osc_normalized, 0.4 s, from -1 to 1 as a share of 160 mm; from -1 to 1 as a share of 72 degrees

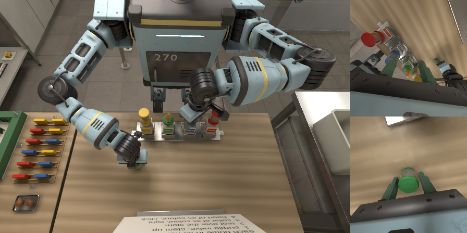R 459 -183 32, 0 0 -100, 0 100 0, 53. L 373 49 270, 0 1 -100, 65 -76 -1, 56. Base. Camera 678 -50 863, -48 5 -88, 2 100 4

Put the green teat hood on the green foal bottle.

[0.000, 0.000, 0.000, 0.000, 0.000, 0.000, 0.38, 0.339, -0.048, 0.156, 0.000, 0.000, 0.000, -0.03, 0.000, 0.000, 0.000]
